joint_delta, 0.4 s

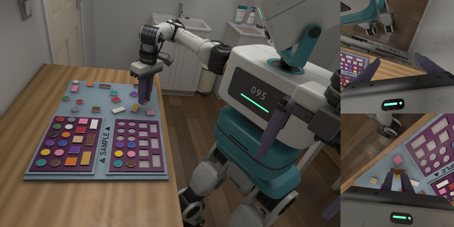R joints 87 92 -74 134 -81 100 -66, 287 -369 66, -1 -1 -100, 95 31 -1, 25. L joints 146 51 -105 113 133 -103 62, 320 220 264, 0 0 -100, 0 100 0, 128. Torso joints 304. Base. Camera 690 287 562, -53 -62 -58, -82 55 15

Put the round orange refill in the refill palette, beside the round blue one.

R492289495426471505634490 L499501500501500501500500 T501
